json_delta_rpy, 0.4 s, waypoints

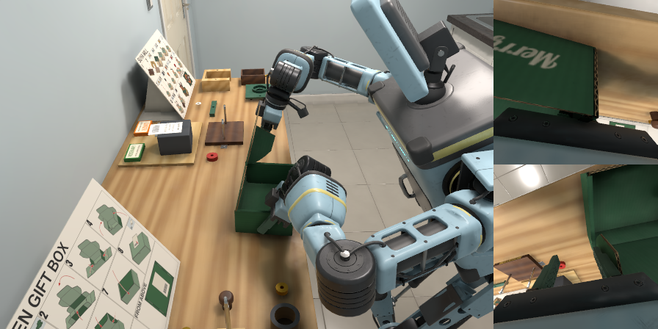R 491 -207 138, 33 -3 -94, 10 99 0, 63. L 500 58 26, 55 -7 -83, 11 99 -1, 10. Base. Camera 521 814 729, 2 -83 -56, -100 1 -4

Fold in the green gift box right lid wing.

{"right": {"position": {"x": 28.2, "y": 50.1, "z": 1.1}, "rotation": {"roll": -1.2, "pitch": -10.8, "yaw": 0.3}}, "left": {"position": {"x": 1.3, "y": 0.9, "z": -17.3}, "rotation": {"roll": 0.3, "pitch": -2.2, "yaw": 1.4}, "grip": 0.08}}
